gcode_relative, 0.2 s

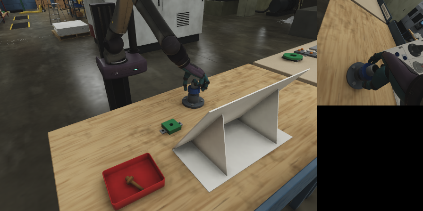R 543 251 943, 1 -2 -100, 44 90 -1, 65, tips 14 7 124, 24 86 125, 7 87 125, -10 40 66, -22 40 59. Base. Camera 1182 -215 1374, -76 33 -56, 42 91 -4

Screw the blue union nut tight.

G91 G1 X0.1 Y0.6 Z-0.2 A0.2 B0.3 C22.1 S64.8
